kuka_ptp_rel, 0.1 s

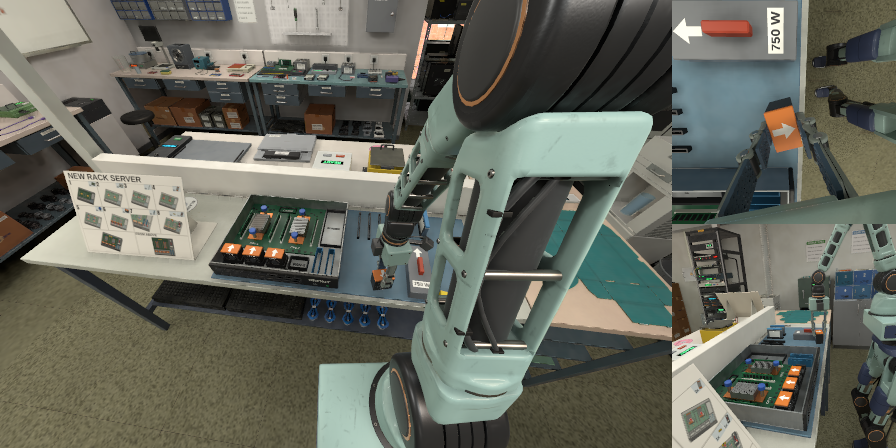R joints -3 15 -6 138 3 27 78, 346 -17 98, 0 0 -100, -99 -11 0, 37. Torso joints 441. Base. Head -1 47. Camera 0 133 697, 68 -1 -73, -2 -100 0

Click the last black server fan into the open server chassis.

PTP_REL {A1 -0.46, A2 -1.24, A3 0.84, A4 -0.89, A5 -0.68, A6 2.29, A7 -1.97}
GRIP(25.9)
